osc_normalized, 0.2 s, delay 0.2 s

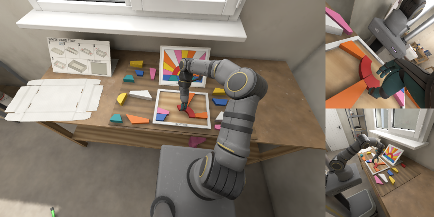R 416 91 58, 1 0 -100, -100 4 -1, 39, tips 13 13 104, 18 65 105, 3 65 105. Base. Camera 7 166 692, 51 5 -86, 10 -100 0

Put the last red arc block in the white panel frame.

[0.143, -0.136, 0.012, -0.003, 0.011, -0.478, 0.02, 0.000, 0.000, 0.000, 0.000, 0.000, 0.000, 0.000, 0.000, 0.000, 0.000, 0.000, 0.000]
